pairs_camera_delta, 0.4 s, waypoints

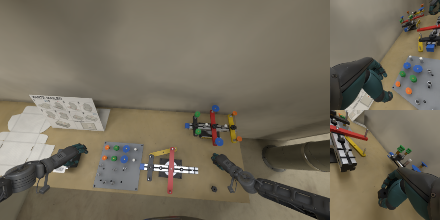R 332 339 783, 1 39 92, -47 -81 35, 28, tips 15 26 124, 24 68 125, 6 68 125, -10 42 56. L -455 253 650, -1 40 92, -56 75 -33, 45, tips 15 -17 124, 21 -77 126, 4 -77 125, -12 -77 122. Base. Camera 1796, 0 -40 -92

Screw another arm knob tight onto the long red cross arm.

R: position x=-53 y=-5 z=-29 rotation rx=-0.4 ry=-7.0 rz=-16.2 grip=-15 thumb thumb_x=+1 thumb_y=+11 thumb_z=-2 index index_x=-1 index_y=-5 index_z=-1 middle middle_x=+0 middle_y=-6 middle_z=-2 ring ring_x=+0 ring_y=+1 ring_z=-1 | L: position x=+0 y=+0 z=+0 grip=+1 thumb thumb_x=+0 thumb_y=+0 thumb_z=+0 index index_x=+0 index_y=+0 index_z=+0 middle middle_x=+0 middle_y=+0 middle_z=+0 ring ring_x=+0 ring_y=+0 ring_z=+0 | base forward=+0 left=+0 turn_left=+0.0
